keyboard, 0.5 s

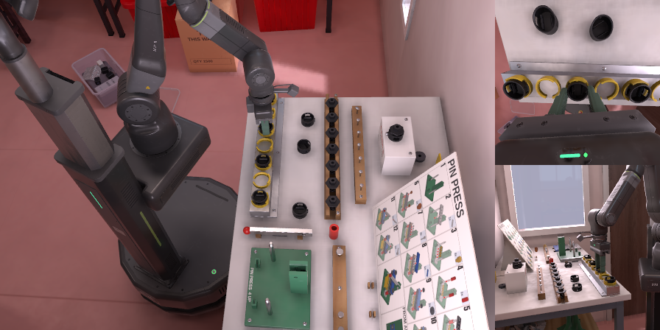R -65 1092 887, 0 100 0, 3 0 -100, 39. Base. Camera 1155, -9 82 56, 99 11 0

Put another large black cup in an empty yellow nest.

> z10
